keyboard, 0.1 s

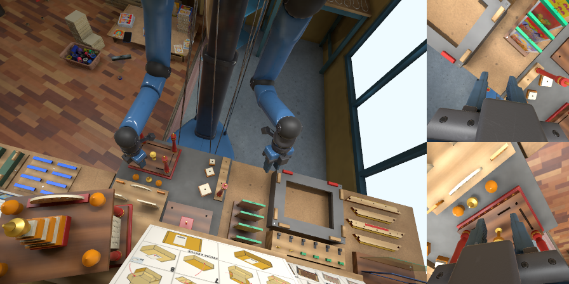R -215 913 349, 0 100 0, -79 0 61, 43. L 331 771 295, 7 97 -24, -95 0 -30, 35. Base. Camera 1822, 11 89 45, 99 -13 0

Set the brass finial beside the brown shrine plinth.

R> d5 f4 s5 q4
